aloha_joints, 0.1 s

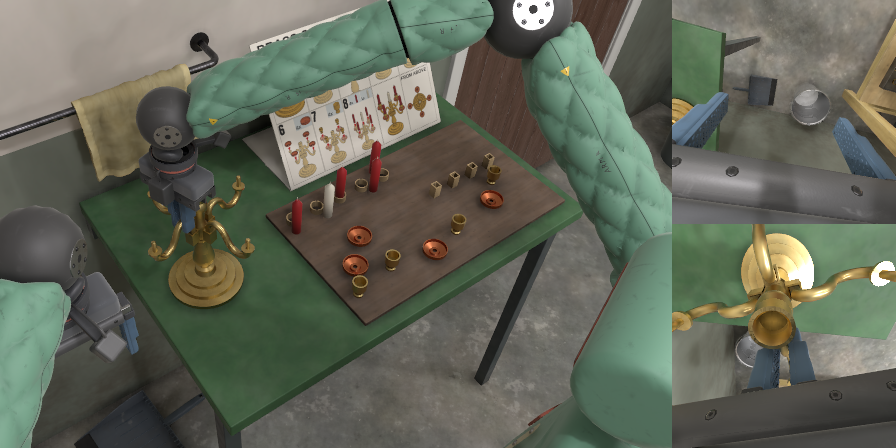R joints 134 -3 -127 85 -36 67 131, 729 218 191, -2 1 -100, -95 -32 2, 11. L joints 158 79 -125 123 117 -110 45, 499 470 301, 0 0 -100, 0 100 0, 110. Torso joints 441. Base. Camera 21 532 1019, 50 -46 -74, -62 -79 7
[2.758, 1.378, -2.186, 2.145, 2.046, -1.924, 0.785, 1.00, 2.343, -0.044, -2.211, 1.477, -0.626, 1.170, 2.290, 0.10, 0.441, 0.000, 0.000, 0.000]

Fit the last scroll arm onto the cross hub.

[2.758, 1.378, -2.186, 2.145, 2.046, -1.924, 0.784, 1.00, 2.338, -0.045, -2.213, 1.480, -0.629, 1.161, 2.292, 0.00, 0.441, 0.000, 0.000, 0.000]
